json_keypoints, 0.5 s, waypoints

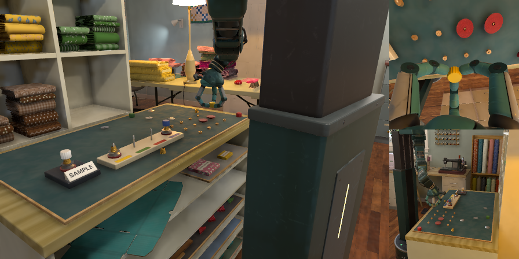R 470 -381 874, 0 0 -100, -44 -90 0, 22, tips 0 -19 135, 17 10 136, -16 9 136. Base. Camera -282 418 1145, 69 -65 -32, -68 -73 -1
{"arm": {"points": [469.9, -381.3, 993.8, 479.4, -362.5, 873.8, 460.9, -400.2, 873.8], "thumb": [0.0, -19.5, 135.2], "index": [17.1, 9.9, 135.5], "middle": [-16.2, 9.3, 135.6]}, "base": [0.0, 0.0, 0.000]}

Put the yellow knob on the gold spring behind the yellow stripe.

{"arm": {"points": [491.0, -285.8, 997.1, 497.3, -273.7, 877.1, 485.2, -298.4, 877.1], "thumb": [0.0, -17.0, 134.3], "index": [12.1, 7.8, 133.5], "middle": [-12.6, 7.3, 133.7]}}
